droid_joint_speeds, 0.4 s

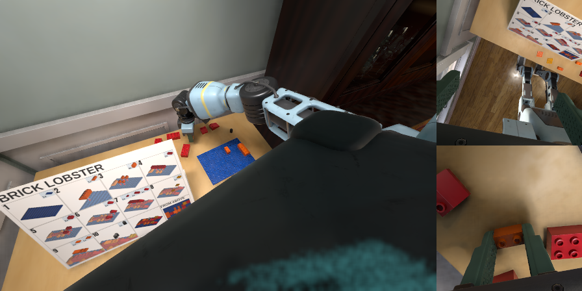R joints 96 18 -103 47 -89 67 -28, 621 -211 19, 0 1 -100, -85 53 0, 31. L joints 11 140 44 84 -40 112 -150, 371 332 633, 0 0 -100, 0 -100 0, 110. Torso joints 447. Base. Head -35 54. Camera 150 -42 611, 48 -34 -81, -58 -82 0

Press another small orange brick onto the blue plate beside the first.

[0.08, 0.11, -0.03, 0.26, -0.05, 0.03, 0.11, 1.00, 0.00, 0.00, 0.00, 0.00, 0.00, 0.00, 0.00, 0.00, 0.000, 0.000, 0.000, 0.000, 0.00, 0.00]
